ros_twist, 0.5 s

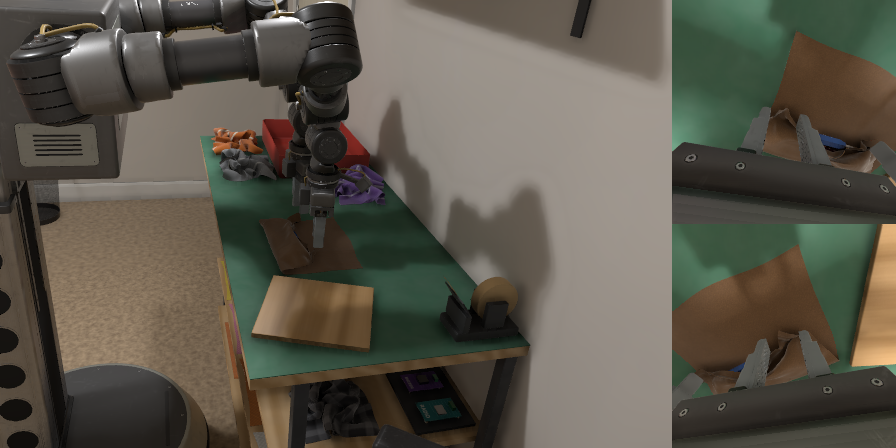R 508 -110 51, -1 0 -100, -21 -98 0, 38. L 506 50 51, 0 0 -100, 17 -99 0, 34. Base. Camera 212 -1134 608, 28 85 -44, 96 -27 8

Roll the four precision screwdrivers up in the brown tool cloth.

right_twist: {linear: {x: 0.004, y: -0.004, z: -0.039}, angular: {x: 0.01, y: 0.00, z: 0.33}}
right_gripper: {position: 0.038}
left_twist: {linear: {x: 0.003, y: 0.002, z: -0.038}, angular: {x: 0.01, y: -0.01, z: -0.33}}
left_gripper: {position: 0.031}
cmd_vel: {linear: {x: 0.000, y: 0.000}, angular: {z: 0.000}}
